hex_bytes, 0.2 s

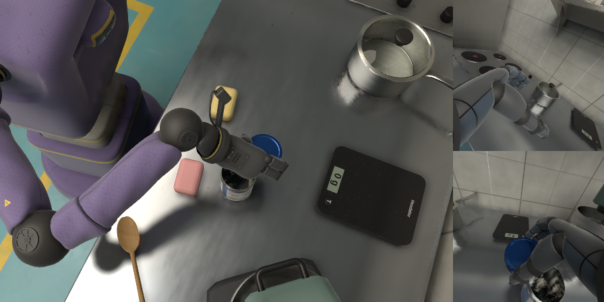R 91 753 250, 37 87 34, 75 -6 -65, 71, tips 17 -6 106, 26 80 106, 7 80 106. L 50 649 694, 48 43 -77, -84 -1 -54, 83, tips 17 11 104, 26 -92 107, 7 -92 107. Camera 910, 2 95 32, 100 -3 0

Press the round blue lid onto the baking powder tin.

7A58317C680080080051E800800800800800800800800800800800800800800800000800800800800800800800800800
